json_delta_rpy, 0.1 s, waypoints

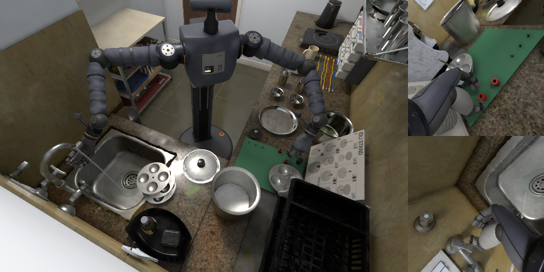R 429 -762 214, 76 -65 1, -19 -24 -95, 23, tips 15 28 124, 21 66 125, 4 66 125, -13 66 122, -27 69 110. L 567 342 58, 0 0 -100, -49 87 0, 34, tips 15 -22 124, 24 -71 125, 6 -71 125, -10 -40 66, -21 -39 59. Base. Camera 1012 -303 1028, -56 16 -81, 26 96 1

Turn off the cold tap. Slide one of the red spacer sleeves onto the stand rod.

{"right": {"position": {"x": 3.7, "y": 2.9, "z": 8.6}, "rotation": {"roll": 0.4, "pitch": -0.8, "yaw": 0.4}, "grip": 0.36, "thumb": {"thumb_x": 0.1, "thumb_y": -6.6, "thumb_z": 0.0}, "index": {"index_x": 0.0, "index_y": 5.5, "index_z": 0.0}, "middle": {"middle_x": 0.0, "middle_y": 6.3, "middle_z": 0.0}, "ring": {"ring_x": 0.0, "ring_y": 6.3, "ring_z": 0.0}, "little": {"little_x": 0.1, "little_y": 5.4, "little_z": -0.1}}, "left": {"position": {"x": -2.3, "y": 0.2, "z": -11.1}, "rotation": {"roll": 0.0, "pitch": -0.1, "yaw": 0.0}, "thumb": {"thumb_x": 0.3, "thumb_y": -0.4, "thumb_z": -0.1}, "index": {"index_x": 0.0, "index_y": -0.2, "index_z": 0.0}, "middle": {"middle_x": 0.0, "middle_y": -0.2, "middle_z": 0.0}, "ring": {"ring_x": -0.1, "ring_y": -0.1, "ring_z": -0.2}, "little": {"little_x": 0.4, "little_y": 0.0, "little_z": -0.1}}, "base": {"forward": -0.1, "left": 0.0, "turn_left": 0.0}}
